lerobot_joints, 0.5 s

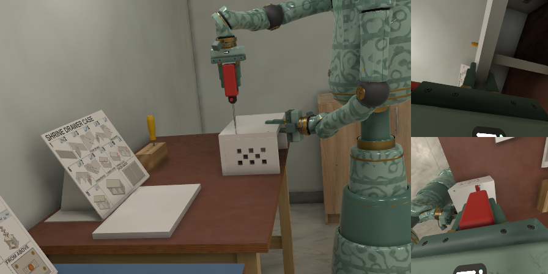R joints 79 -9 -81 57 111 -113 16, 474 82 1121, 0 0 -100, 100 -7 0, 42. L joints 2 5 -62 72 -97 -53 46, 363 -52 939, 94 -34 0, 0 0 -100, 17. Torso joints 507. Base. Camera 298 1729 1297, 17 -96 -21, -98 -15 -11
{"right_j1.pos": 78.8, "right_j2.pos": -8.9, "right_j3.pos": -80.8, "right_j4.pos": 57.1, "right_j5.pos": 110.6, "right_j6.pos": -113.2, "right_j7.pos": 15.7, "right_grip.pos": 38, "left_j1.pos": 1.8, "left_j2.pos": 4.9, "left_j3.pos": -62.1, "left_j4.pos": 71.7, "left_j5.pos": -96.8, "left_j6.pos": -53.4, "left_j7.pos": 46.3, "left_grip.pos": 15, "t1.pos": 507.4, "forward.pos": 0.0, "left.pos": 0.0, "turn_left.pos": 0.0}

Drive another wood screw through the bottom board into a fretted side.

{"right_j1.pos": 77.2, "right_j2.pos": -8.7, "right_j3.pos": -81.2, "right_j4.pos": 56.5, "right_j5.pos": 108.8, "right_j6.pos": -111.8, "right_j7.pos": 14.4, "right_grip.pos": 29, "left_j1.pos": 1.6, "left_j2.pos": 4.9, "left_j3.pos": -61.7, "left_j4.pos": 72.2, "left_j5.pos": -95.9, "left_j6.pos": -52.2, "left_j7.pos": 44.8, "left_grip.pos": 1, "t1.pos": 506.4, "forward.pos": 0.0, "left.pos": -0.1, "turn_left.pos": 0.0}
